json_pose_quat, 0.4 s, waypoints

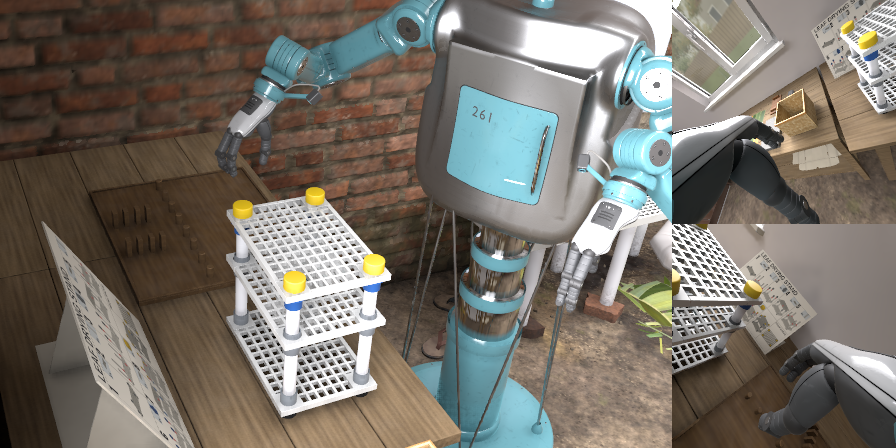R 372 -413 260, -1 0 -100, 97 -23 -1, 60, tips 15 9 124, 21 84 125, 4 84 125. L 387 272 310, 0 0 -100, -100 0 0, 96, tips 15 12 123, 21 -106 124, 4 -106 125. Base. Camera 1481 524 1037, -71 -46 -53, -58 81 7
{"right": {"position": [0.372, -0.413, 0.260], "rotation": [0.001, -0.783, -0.622, 0.004], "gripper": 0.060, "thumb": [0.015, 0.009, 0.124], "index": [0.021, 0.084, 0.125], "middle": [0.004, 0.084, 0.125]}, "left": {"position": [0.387, 0.272, 0.310], "rotation": [0.000, -0.707, 0.707, 0.000], "gripper": 0.096, "thumb": [0.015, 0.012, 0.123], "index": [0.021, -0.106, 0.124], "middle": [0.004, -0.106, 0.125]}, "base": [0.000, 0.000, 0.000]}

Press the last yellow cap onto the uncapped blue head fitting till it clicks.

{"done": true}
